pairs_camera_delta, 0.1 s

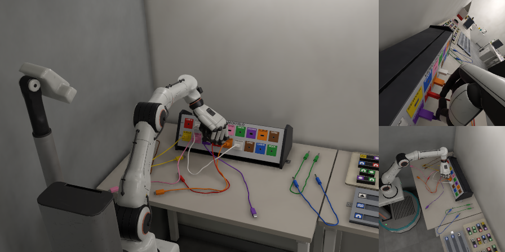R 107 83 2061, -3 89 46, 90 23 -38, 0, tips 22 57 153, 26 77 157, 9 64 89, -14 60 80, -31 59 72. Base. Camera 1178, -7 -87 -50

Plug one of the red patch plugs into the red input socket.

position x=-1 y=-2 z=-2 rotation rx=-0.1 ry=-0.6 rz=-0.1 thumb thumb_x=+3 thumb_y=-7 thumb_z=+1 index index_x=+0 index_y=+7 index_z=-2 middle middle_x=-1 middle_y=-3 middle_z=+12 ring ring_x=+0 ring_y=-2 ring_z=+8 little little_x=+2 little_y=-3 little_z=+7 | base forward=+0 left=+0 turn_left=+0.0
